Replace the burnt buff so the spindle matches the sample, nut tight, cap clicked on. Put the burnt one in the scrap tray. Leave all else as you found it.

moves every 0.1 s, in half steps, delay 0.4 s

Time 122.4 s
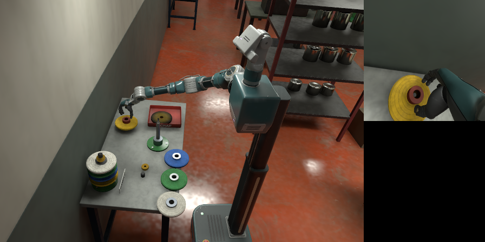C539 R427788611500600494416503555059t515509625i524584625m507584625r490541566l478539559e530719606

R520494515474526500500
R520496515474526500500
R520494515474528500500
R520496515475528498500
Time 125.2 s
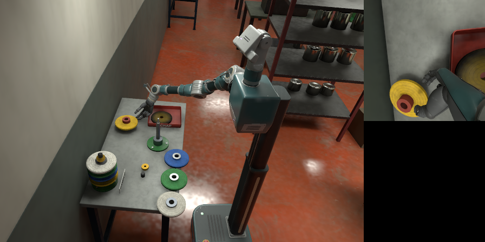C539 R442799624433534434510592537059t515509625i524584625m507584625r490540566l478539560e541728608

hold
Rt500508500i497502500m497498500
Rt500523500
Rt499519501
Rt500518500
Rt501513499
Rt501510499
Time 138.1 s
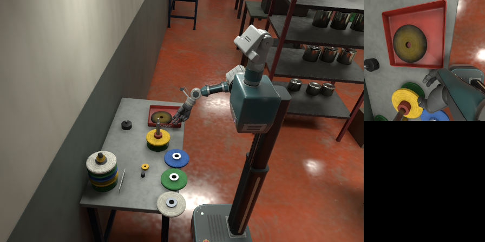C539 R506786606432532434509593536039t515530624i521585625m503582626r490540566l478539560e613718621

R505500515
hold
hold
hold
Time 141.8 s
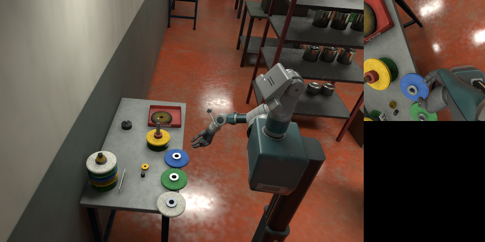C539 R536786552415534460522592532040t515529624i521585625m503582626r490540566l478539560e640715529

R499512497
R497528497
R495548496499502502500
R496562494499502504500
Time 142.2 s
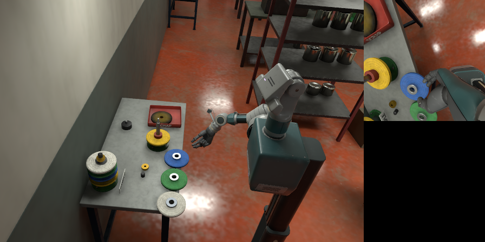C539 R536786551415534460522592532040t515529624i521585625m503582626r490540566l478539560e641715529

R497566492
R496564494499502502500
R497548497
R499532497
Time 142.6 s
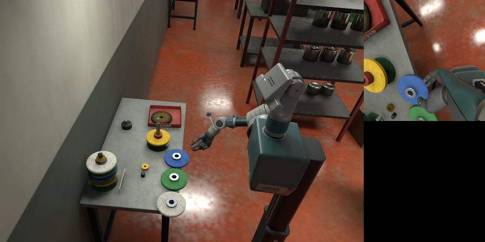C539 R535794551414533460521593531040t515529624i521585625m503582626r490540566l478539560e639718528

R499514497
hold
R501500498
hold
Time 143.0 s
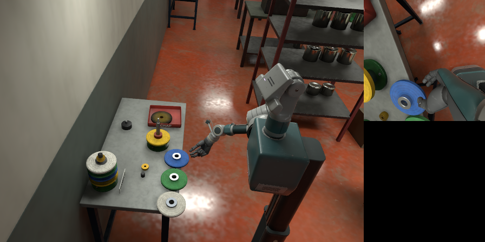C539 R535805550414531460519593530040t515529624i521585625m503582626r490540566l478539560e634727524

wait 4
R498498499
hold
R500498500
hold
hold
R491500494
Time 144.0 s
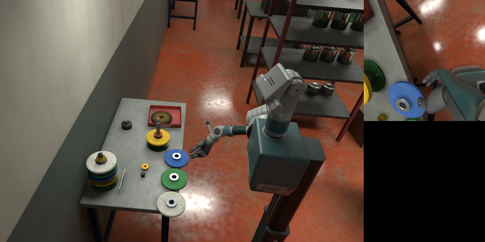C539 R534807550414531460520593530040t515529624i521585625m503582626r490540566l478539560e634728524

R482500491499502502500
R477500488
R477500488
R477498488
R478496489
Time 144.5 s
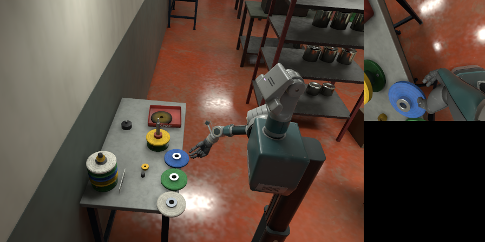C539 R533807550414531461520593530040t515529624i521585625m503582626r490540566l478539560e633728524

R482496491
R486496492
R491496494
hold
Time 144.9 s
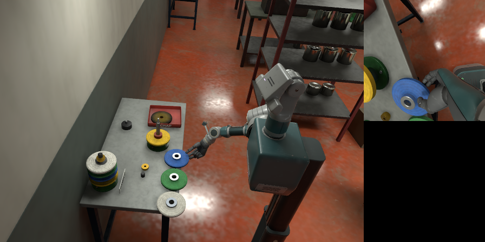C539 R528807548413530461519593530040t515529624i521585625m503582626r490540566l478539560e631730524

hold
hold
Rt501516498i500488500m501490499
Rt504528490i501489500
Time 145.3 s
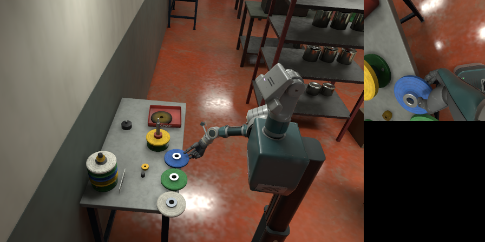C539 R526806546413530461519593530040t515529624i521585625m503582626r490540566l478539560e629730524

Rt505531487i501489500
Rt506528484i501490500m500497500
Rt506526481m499497500
Rt506526480m499494500
Rt505525478m499490499
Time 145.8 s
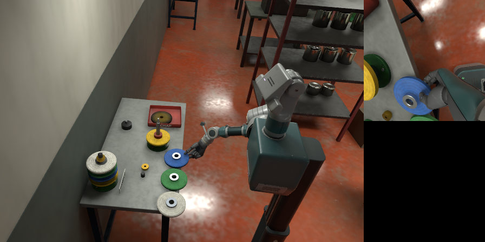C539 R526806547413530461519593530013t517547620i521577626m504574625r490540566l478539560e629730524

Rt504523480i499486499m500488498
hold
Rt503521482
hold
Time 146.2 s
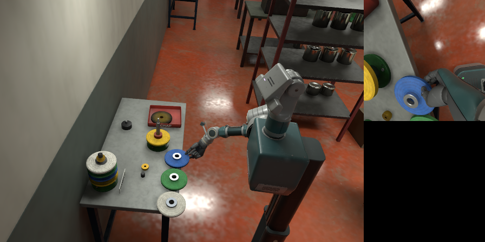C539 R526806546413531461520593530008t520556615i523581627m503577626r490540566l478539560e629730524

hold
R501486498499500502500
R501470498500500504500
R499450497503500503500
R500434496503500499500e521462523
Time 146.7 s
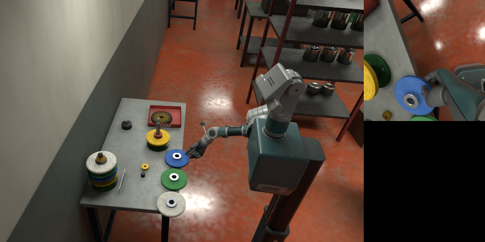C539 R526806547413531461520593530007t520557615i522582627m503577627r490540566l478539560e629730525

R499414497501498498500e520452530
R496402499500496500500e519450527
R487398499499494502500
R478402500499494502500
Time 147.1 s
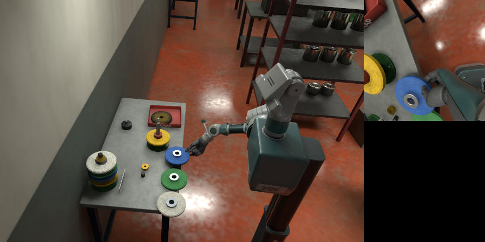C539 R526799547413530462518593531007t520557615i522582627m503577627r490540566l478539560e632728525

R467404502
R458406502500496500500
R451410508
R449414518499496502500e459470542
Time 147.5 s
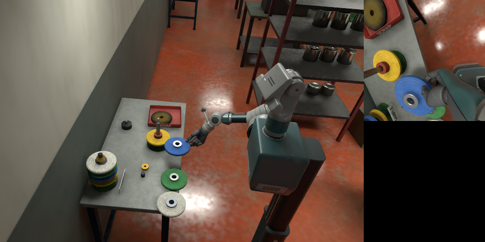C539 R524778547414531459518593532007t520557615i522582627m503577627r490540566l478539560e636717531

R446428538e450468544
R444446557499498502500
R445470573
R451490579
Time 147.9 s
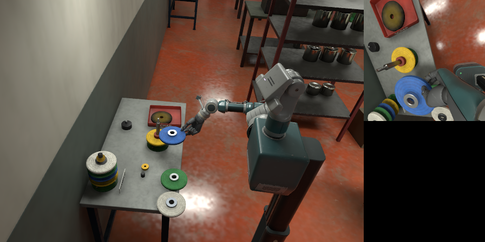C539 R515759549415531457518593532007t520557615i522582627m503577627r490540566l478539560e632711538

R456500582
R463502576
R475500557502500501500
R487498538
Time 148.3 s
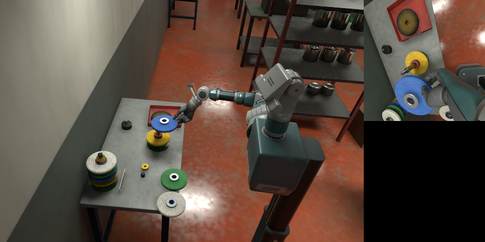C539 R503750563416531456517593532007t520557615i522582627m503577627r490540566l478539560e619704548

R496500516
hold
hold
hold
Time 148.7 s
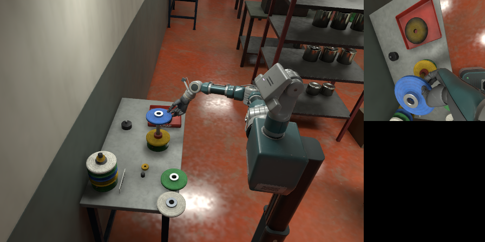C539 R495750577416531455517593532007t520557615i522582627m503577627r490540566l478539560e606699553

R503496497
hold
R503504497
R502518494503500499500
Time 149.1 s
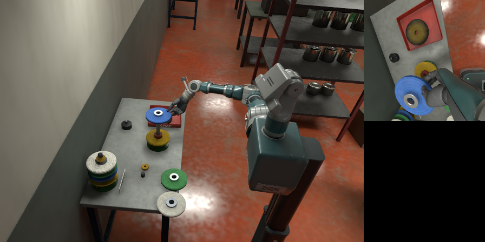C539 R495751579416531455517593532007t520557615i522582627m503577627r490540566l478539560e604699553

R502528494506500496500
R501534496506500496500
R501534496506500496500
R501530496504500495500
R501524496
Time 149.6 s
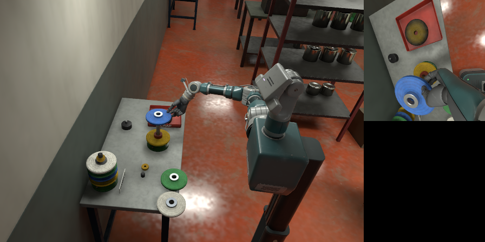C539 R495754579416532456518592534007t520557615i522582627m503577627r490540566l478539560e604699553

R501522496501500498500
R501520496501500496500
R503518497
R503512497
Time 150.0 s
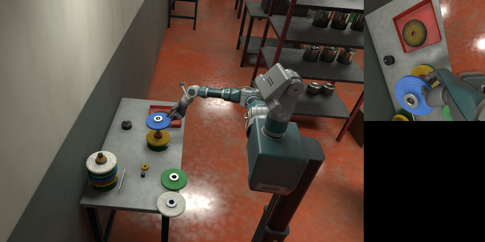C539 R494761578418537457521590537007t520557615i522582627m503577627r490540566l478539560e602701552

R503504497
hold
hold
hold
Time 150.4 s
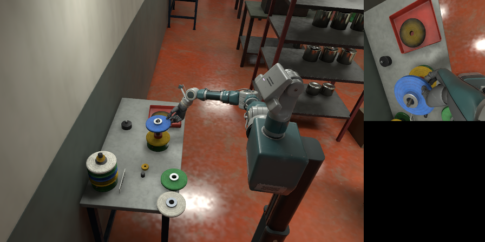C539 R494766578419539457523590538007t520557615i522582627m503577627r490540566l478539560e600704552

hold
R506496496
hold
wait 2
Rt497482506i500502500m500504500
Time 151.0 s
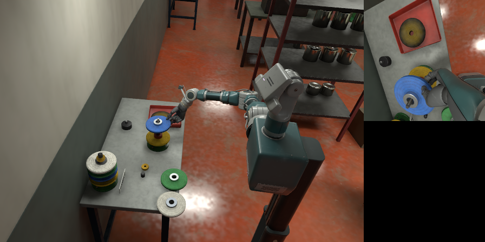C539 R494767578419539457523590538007t520557615i522582627m503577627r490540566l478539560e600705551

Rt498480506i500503500m500507500
Rt499479506i500505500m500509500
R503498497503500499500t498479504m500505500
Rt499492501i500501500m500498500
Rt499499500i500497500m500495500
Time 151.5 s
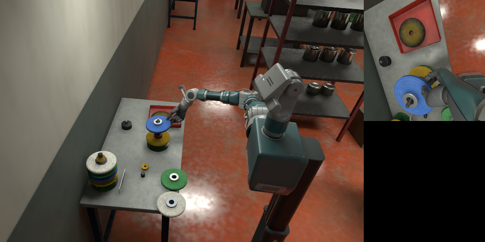C539 R494767578419539457523590538009t520556615i522582627m503577627r490540566l478539560e601705552

Rt500505499i500494500
Ri500491500
Ri500491500
R501496496i500491500
